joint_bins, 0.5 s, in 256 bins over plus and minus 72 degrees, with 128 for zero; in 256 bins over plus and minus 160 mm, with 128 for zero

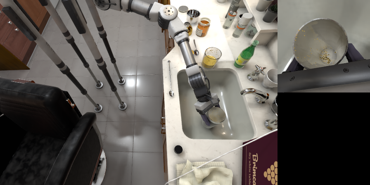R joints 22 82 105 59 121 31 -42, 722 -644 796, 37 -64 -67, -87 -49 0, 76. Torso joints 633. Camera 390 -857 1565, -4 48 -88, 99 -10 -9

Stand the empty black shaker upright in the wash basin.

129 127 128 126 128 127 128 155 128
